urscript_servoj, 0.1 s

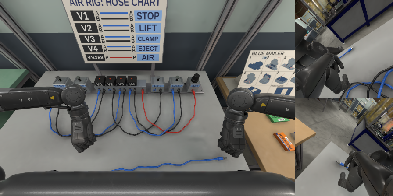R joints 101 75 -126 129 -75 91 51, 182 -331 919, 0 0 -100, -100 1 0, 9, tips 17 30 106, 17 65 108, 7 43 74, -10 40 66, -22 39 59. L joints 94 63 -118 128 -69 83 64, 200 259 919, 0 0 -100, 99 11 0, 9, tips 18 -29 106, 18 -64 108, 6 -43 74, -10 -40 66, -22 -39 59. Torso joints 343. Base. Head 0 54. Camera 69 0 1425, 58 0 -82, 0 -100 0
servoj([1.7623, 1.3118, -2.1964, 2.2522, -1.3117, 1.5889, 0.8861]) # right
rq_move(230) # right
set_thumb([0.017, 0.030, 0.106]) # right
set_index([0.017, 0.065, 0.108]) # right
set_middle([0.007, 0.043, 0.074]) # right
set_ring([-0.010, 0.040, 0.066]) # right
set_little([-0.022, 0.039, 0.059]) # right
servoj([1.6369, 1.1061, -2.0541, 2.2328, -1.2120, 1.4559, 1.1237]) # left
rq_move(230) # left
set_thumb([0.018, -0.029, 0.106]) # left
set_index([0.018, -0.064, 0.108]) # left
set_middle([0.006, -0.043, 0.074]) # left
set_ring([-0.010, -0.040, 0.066]) # left
set_little([-0.022, -0.039, 0.059]) # left
set_torso([0.343])
set_base([0.000, 0.000, 0.0000])
set_head([-0.0011, 0.9438])

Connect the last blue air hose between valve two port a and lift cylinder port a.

servoj([1.7639, 1.3182, -2.1970, 2.2614, -1.3157, 1.5892, 0.8906]) # right
rq_move(229) # right
set_index([0.017, 0.064, 0.108]) # right
set_ring([-0.010, 0.041, 0.065]) # right
set_little([-0.021, 0.039, 0.059]) # right
servoj([1.6378, 1.1115, -2.0553, 2.2422, -1.2164, 1.4542, 1.1279]) # left
rq_move(229) # left
set_thumb([0.018, -0.029, 0.107]) # left
set_index([0.017, -0.064, 0.108]) # left
set_little([-0.021, -0.039, 0.059]) # left
set_base([-0.010, 0.000, 0.0132])
set_head([-0.0033, 0.9428])
